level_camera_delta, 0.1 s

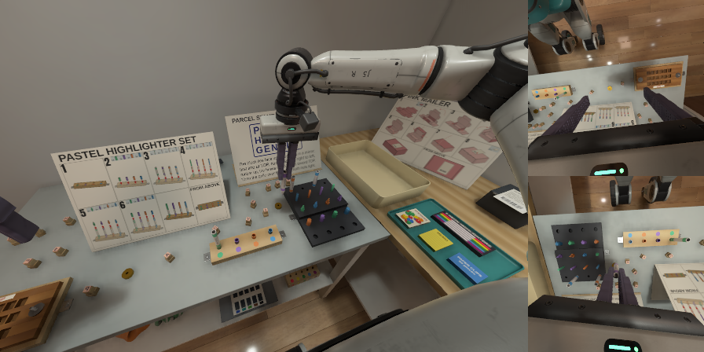R 58 330 373, 0 100 0, -99 0 -11, 11. L -398 219 107, 0 100 0, -94 0 -33, 128. Base. Head -19 42. Camera 1313, 0 67 74, 100 0 0

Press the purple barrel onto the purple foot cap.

R459512469499500501489 L500500500 B500500500 E501500
